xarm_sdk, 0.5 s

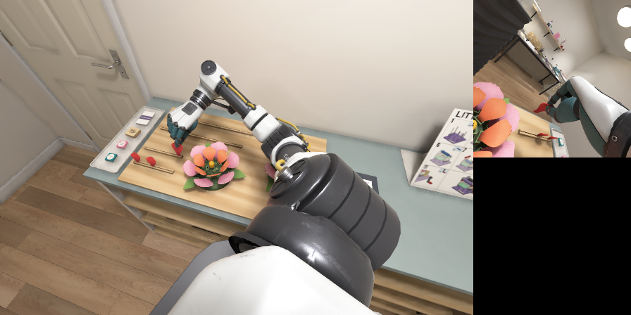R 457 -296 193, 18 49 -85, -18 87 46, 0, tips 15 40 124, 16 53 126, 6 45 63, -10 43 56, -22 42 51. Base. Head -53 53. Camera 45 -63 691, 36 -48 -80, -80 -60 0
arm.set_servo_cartesian([456.7, -295.5, 193.1, 151.4, 14.1, -176.1])
arm.set_gripper_position(0)
arm.move_thumb(15.3, 40.3, 123.9)
arm.move_index(16.4, 52.9, 125.5)
arm.move_middle(6.4, 45.4, 62.5)
arm.move_ring(-10.0, 42.6, 55.9)
arm.move_little(-21.9, 42.3, 50.8)
base.move(0.0, 0.0, 0.0)
head.move(-53.0, 52.6)

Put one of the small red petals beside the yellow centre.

arm.set_servo_cartesian([455.8, -295.2, 193.3, 151.5, 14.1, -176.2])
arm.move_thumb(16.9, 48.3, 121.1)
arm.move_index(17.4, 46.2, 122.2)
arm.move_middle(6.3, 45.4, 62.4)
arm.move_ring(-10.5, 42.1, 56.5)
arm.move_little(-21.6, 42.3, 50.6)
base.move(-14.5, -4.3, -0.4)
